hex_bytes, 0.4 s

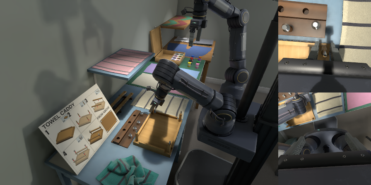R 309 277 959, 0 100 0, 56 0 83, 110. L 85 732 927, -34 93 15, 41 0 91, 29. Base. Camera 794, 0 54 84, 100 0 0

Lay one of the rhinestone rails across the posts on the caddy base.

8008008008008008000008018037FC8008008009EF800800800
